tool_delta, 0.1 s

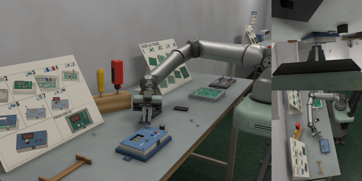R 37 368 868, -7 37 -92, 100 2 -7, 8. Base. Camera 422, 0 28 96, 100 0 0

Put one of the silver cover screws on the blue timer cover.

R504500501500501500492
